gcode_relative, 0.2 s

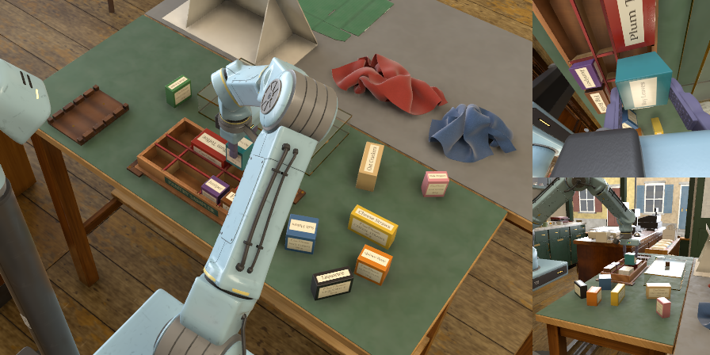R 511 288 126, 1 1 -100, 100 -1 1, 54. Base. Camera -264 -338 1219, 53 37 -76, 60 -80 3

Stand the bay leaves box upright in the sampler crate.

G91 G1 X0.9 Y-1.0 Z-10.3 A-0.9 B0.7 C0.0 S45.1
